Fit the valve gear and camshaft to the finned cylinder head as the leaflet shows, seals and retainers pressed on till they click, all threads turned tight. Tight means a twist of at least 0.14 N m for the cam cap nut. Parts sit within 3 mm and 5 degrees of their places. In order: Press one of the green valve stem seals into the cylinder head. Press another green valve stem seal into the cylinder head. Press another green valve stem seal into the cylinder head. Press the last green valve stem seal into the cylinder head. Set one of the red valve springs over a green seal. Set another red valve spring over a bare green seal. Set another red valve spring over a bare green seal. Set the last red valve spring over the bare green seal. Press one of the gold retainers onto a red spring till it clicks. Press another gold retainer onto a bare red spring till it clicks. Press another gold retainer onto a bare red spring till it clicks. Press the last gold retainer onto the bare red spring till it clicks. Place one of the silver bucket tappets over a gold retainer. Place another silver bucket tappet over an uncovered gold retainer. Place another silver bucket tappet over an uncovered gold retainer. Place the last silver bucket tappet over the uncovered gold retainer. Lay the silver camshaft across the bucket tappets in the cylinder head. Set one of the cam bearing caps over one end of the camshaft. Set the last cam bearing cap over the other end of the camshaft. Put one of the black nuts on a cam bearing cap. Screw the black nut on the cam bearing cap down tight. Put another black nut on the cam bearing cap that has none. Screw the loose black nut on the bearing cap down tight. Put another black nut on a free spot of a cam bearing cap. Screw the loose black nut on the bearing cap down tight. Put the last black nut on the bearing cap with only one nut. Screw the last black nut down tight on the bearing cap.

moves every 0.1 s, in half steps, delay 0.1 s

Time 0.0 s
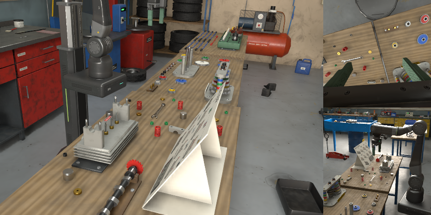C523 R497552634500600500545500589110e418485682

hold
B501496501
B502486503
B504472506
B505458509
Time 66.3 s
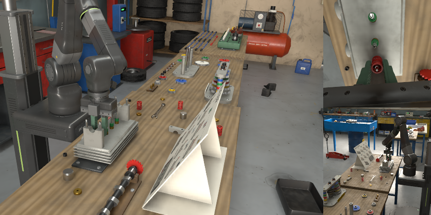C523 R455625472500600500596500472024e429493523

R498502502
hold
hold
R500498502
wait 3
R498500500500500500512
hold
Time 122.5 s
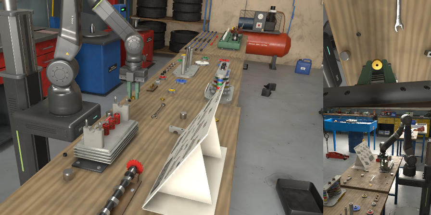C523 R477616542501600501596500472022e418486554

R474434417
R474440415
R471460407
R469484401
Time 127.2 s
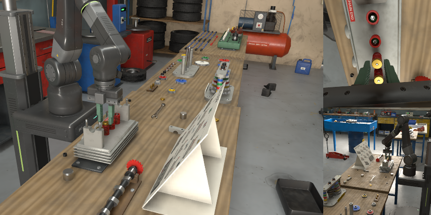C523 R458617484500600500596500472030e424489534

R500492502
hold
hold
R500498500500500500481
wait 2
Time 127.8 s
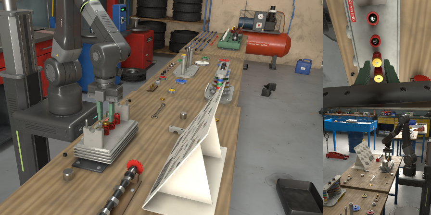C523 R458616484500600500596500472030e423489535

hold
hold
hold
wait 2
R498510502
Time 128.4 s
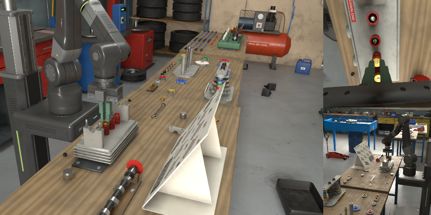C523 R458616484500600500596500472011e423489535

R498520502
R500524502
R500524500
R500524500
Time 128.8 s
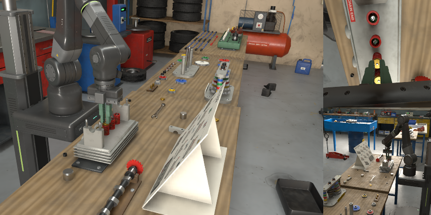C523 R458618484500600500596500472011e424489534

R500522500
R500508500
R500494500
R500490500
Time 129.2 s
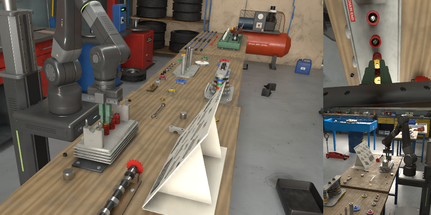C523 R458618484500600500596500472011e424489534

hold
hold
R500498502
R500496502
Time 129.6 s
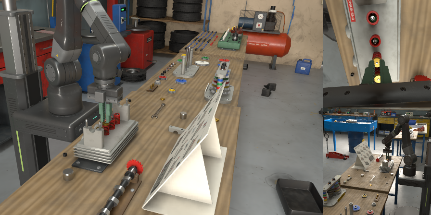C523 R458617484500600500596500472011e424489534

R500480502
R506464506500500500532
R533466521
R561482540
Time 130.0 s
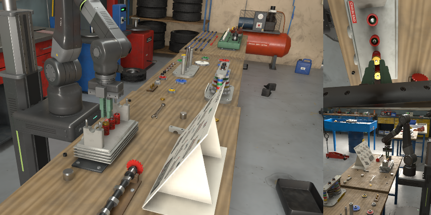C523 R460612484500600500596500472011e421488537

R582498552
R590508555
R592514557
R594516557
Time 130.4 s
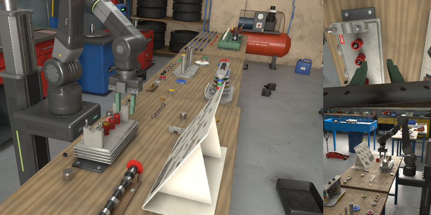C523 R477612495499600500596500472043e426489539

R592516557
R592514557
R592514559
R594514559
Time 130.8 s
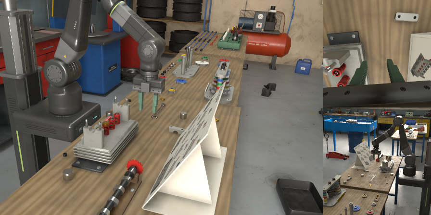C523 R497615507499600500596501472043e438492541

R592514557
R592514555
R592514557
R592512557
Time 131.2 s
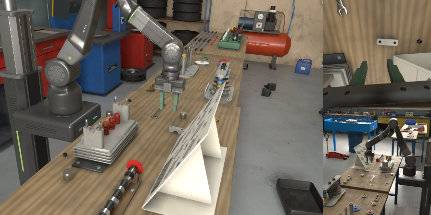C523 R517618519499600500596501472043e451497545

R590512557
R590512557
R590514557
R590514555
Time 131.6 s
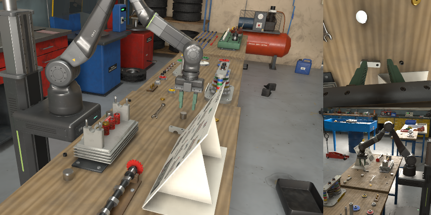C523 R539622533499600500596501472043e467507551

R590512555
R592512555
R592512555
R588514555
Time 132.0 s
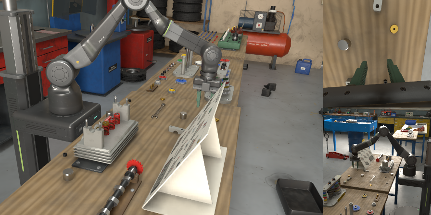C523 R556624543499600500596501472043e477516556

R579518550
R565524540
R539532525
R512534510
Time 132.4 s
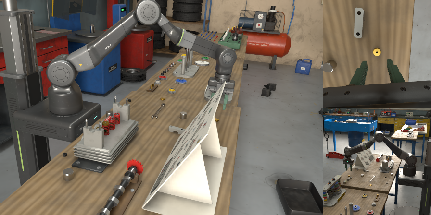C523 R572629553499600500596501472043e488529561

R500520498
R498506498
hold
hold
R498498498
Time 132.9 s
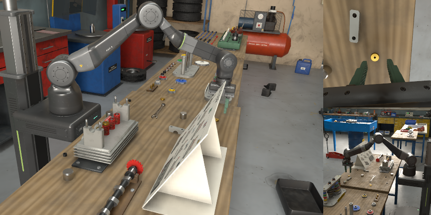C523 R573633554500600500596500472043e491533562

hold
R496498496
R496496496
R496496496
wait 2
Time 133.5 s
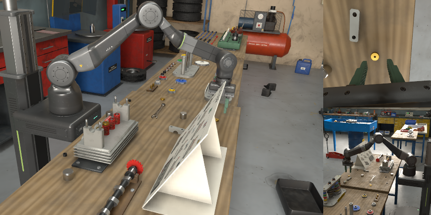C523 R573633553500600500596500472043e490532562

hold
R496512500
R492528502
R492538504
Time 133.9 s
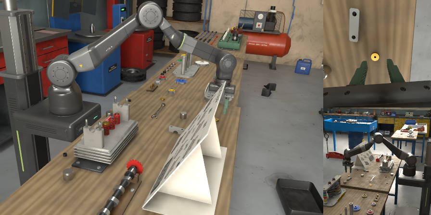C523 R572636553500600500596500472043e491533562

R492538504
R494534502
R496528500
R498516498
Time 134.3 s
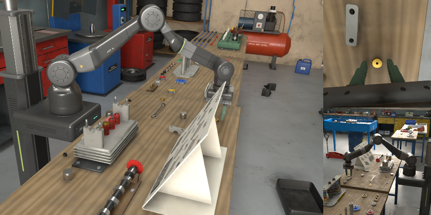C523 R572644554500600500596500472043e493536562

hold
hold
R498496500500500500460
R498498500500500500460
R498498500500500500460
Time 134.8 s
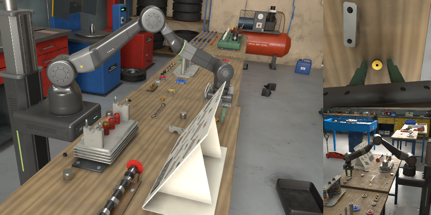C523 R572644554500600500596500472043e493537562

hold
R498498498500500500460
hold
hold
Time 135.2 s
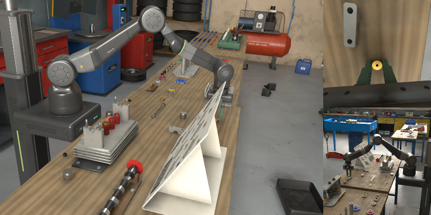C523 R572644554500600500596500472023e493537562

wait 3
R498478500
R494456498
R476438487
R453434473
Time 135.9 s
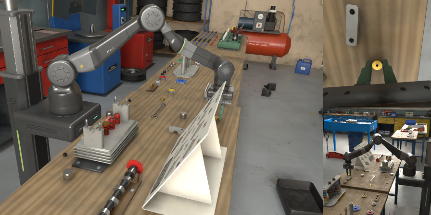C523 R571639554500600500596500472023e490532562

R431438462
R413452455
R407462451
R406462449
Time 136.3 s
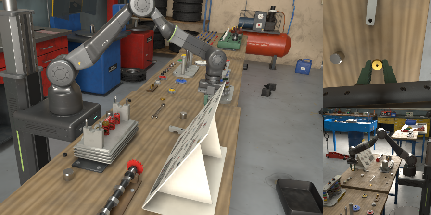C523 R558628547500600500596500472023e481520558

R406462449
R404462449
R405462451
R407462451
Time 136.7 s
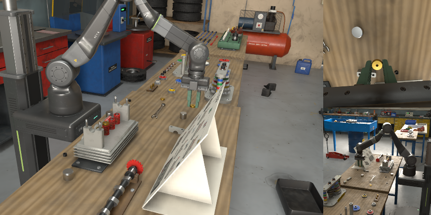C523 R538621536500600500596500472023e466506553

R407462451
R406462449
R406462449
R407462451
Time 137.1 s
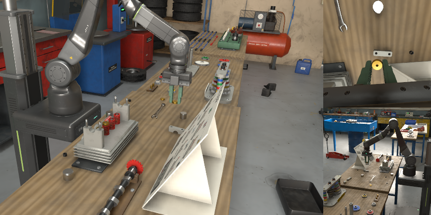C523 R516612524500600500596500472023e445495548

R407464451
R405466451
R404470449
R402476449
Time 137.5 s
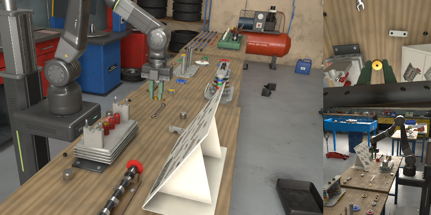C523 R496604514500600500596500472023e428489546

R402486449
R402496449
R404512449
R411528451
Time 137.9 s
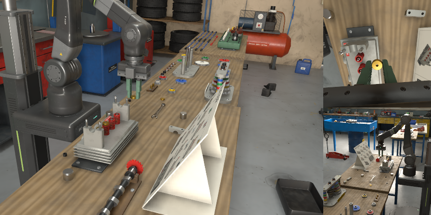C523 R478602504500600500596500472023e418487546

R427540460
R449548471
R474550485
R492542494
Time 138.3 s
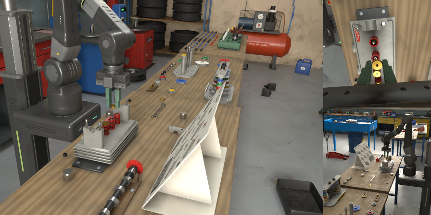C523 R462611495500600500596500472023e418487542

R498524500
R500508500
hold
hold
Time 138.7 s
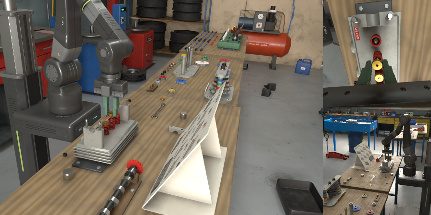C523 R461616495500600500596500472023e421488540

hold
hold
R502500504
hold
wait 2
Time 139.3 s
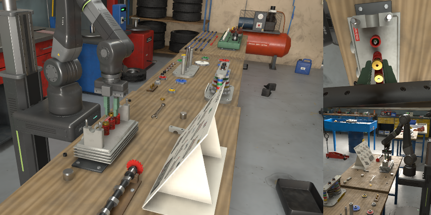C523 R462616495500600500596500472023e421488541

R500504500
R500510500
R498514502
R498512502
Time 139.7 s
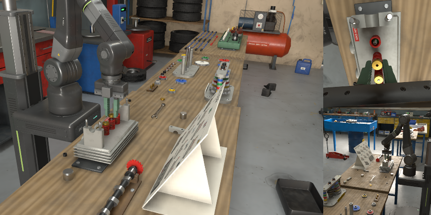C523 R462617495499600500596501472023e422488540

hold
R500502500
hold
hold
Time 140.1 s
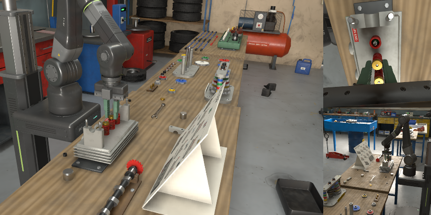C523 R462619495500600500596500472023e423488539

hold
R498502502
hold
R500502500
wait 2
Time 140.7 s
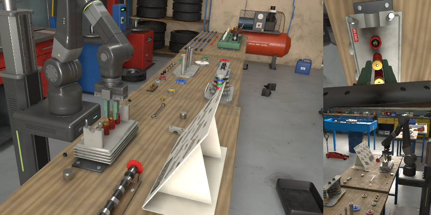C523 R462619495500600500596500472023e424488539

R498498502500500500510
R498498502500500500506
hold
R500500500
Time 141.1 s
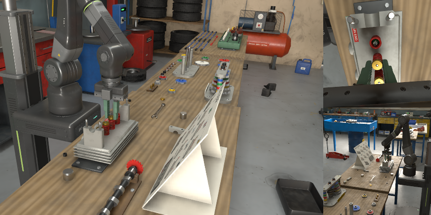C523 R461619495500600500596500472023e424488539

hold
R500494500
R500488502
R500484502
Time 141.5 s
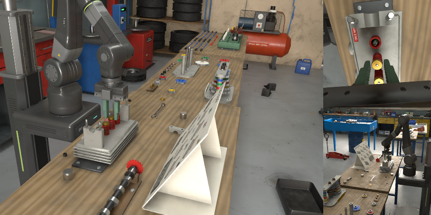C523 R462619495500600500596500472029e423488539

R498486502
R500490500
R500496500
hold
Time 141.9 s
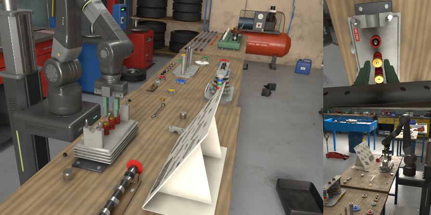C523 R462616495500600500596500472029e421488540

R498500500500500498481
hold
hold
hold
